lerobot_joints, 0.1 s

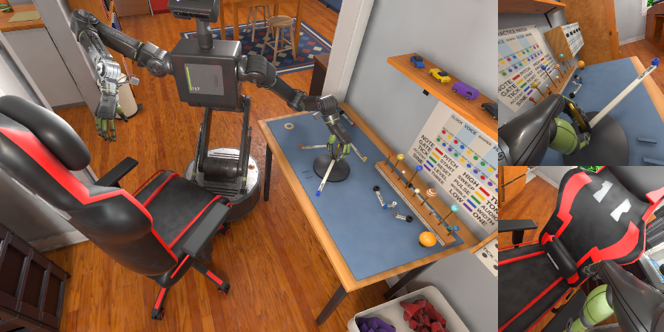R joints -1 120 8 136 83 -50 61, 379 -290 910, 0 0 -100, 100 0 0, 96, tips 15 -12 123, 21 106 124, 4 106 125, -13 107 122, -28 104 102. L joints -28 37 60 120 42 -77 38, 294 591 783, 32 -7 -94, -56 -82 -13, 15, tips 15 -32 124, 24 -62 126, 6 -60 125, -10 -43 56, -22 -42 51. Torso joints 259. Base. Camera 1136 338 1604, -67 -9 -74, -13 99 -1
{"right_j1.pos": -0.7, "right_j2.pos": 120.4, "right_j3.pos": 8.2, "right_j4.pos": 136.2, "right_j5.pos": 83.2, "right_j6.pos": -50.1, "right_j7.pos": 61.3, "right_grip.pos": 100, "right_thumb_x.pos": 14.9, "right_thumb_y.pos": -12.1, "right_thumb_z.pos": 123.1, "right_index_x.pos": 21.1, "right_index_y.pos": 105.7, "right_index_z.pos": 124.2, "right_middle_x.pos": 3.9, "right_middle_y.pos": 106.3, "right_middle_z.pos": 125.3, "right_ring_x.pos": -12.5, "right_ring_y.pos": 106.7, "right_ring_z.pos": 121.6, "right_little_x.pos": -28.1, "right_little_y.pos": 104.4, "right_little_z.pos": 102.2, "left_j1.pos": -28.4, "left_j2.pos": 37.1, "left_j3.pos": 60.3, "left_j4.pos": 120.3, "left_j5.pos": 42.2, "left_j6.pos": -77.5, "left_j7.pos": 37.7, "left_grip.pos": 16, "left_thumb_x.pos": 15.2, "left_thumb_y.pos": -31.5, "left_thumb_z.pos": 123.7, "left_index_x.pos": 23.7, "left_index_y.pos": -62.4, "left_index_z.pos": 125.5, "left_middle_x.pos": 6.4, "left_middle_y.pos": -60.5, "left_middle_z.pos": 124.9, "left_ring_x.pos": -9.8, "left_ring_y.pos": -42.5, "left_ring_z.pos": 56.0, "left_little_x.pos": -21.9, "left_little_y.pos": -41.7, "left_little_z.pos": 51.1, "t1.pos": 259.4, "forward.pos": 0.0, "left.pos": 0.0, "turn_left.pos": 0.0}

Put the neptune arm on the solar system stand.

{"right_j1.pos": -0.8, "right_j2.pos": 120.4, "right_j3.pos": 8.3, "right_j4.pos": 136.2, "right_j5.pos": 83.2, "right_j6.pos": -50.1, "right_j7.pos": 61.3, "right_grip.pos": 100, "right_thumb_x.pos": 14.9, "right_thumb_y.pos": -12.0, "right_thumb_z.pos": 123.1, "right_index_x.pos": 21.1, "right_index_y.pos": 105.6, "right_index_z.pos": 124.2, "right_middle_x.pos": 3.9, "right_middle_y.pos": 106.3, "right_middle_z.pos": 125.3, "right_ring_x.pos": -12.6, "right_ring_y.pos": 106.7, "right_ring_z.pos": 121.6, "right_little_x.pos": -28.2, "right_little_y.pos": 104.3, "right_little_z.pos": 102.2, "left_j1.pos": -28.4, "left_j2.pos": 34.3, "left_j3.pos": 57.8, "left_j4.pos": 119.2, "left_j5.pos": 39.9, "left_j6.pos": -73.7, "left_j7.pos": 36.5, "left_grip.pos": 0, "left_thumb_x.pos": 18.2, "left_thumb_y.pos": -57.6, "left_thumb_z.pos": 113.4, "left_index_x.pos": 21.5, "left_index_y.pos": -46.6, "left_index_z.pos": 119.5, "left_middle_x.pos": 5.7, "left_middle_y.pos": -48.2, "left_middle_z.pos": 119.5, "left_ring_x.pos": -9.9, "left_ring_y.pos": -42.0, "left_ring_z.pos": 56.3, "left_little_x.pos": -21.4, "left_little_y.pos": -41.0, "left_little_z.pos": 51.5, "t1.pos": 259.4, "forward.pos": 0.0, "left.pos": 0.0, "turn_left.pos": 0.0}
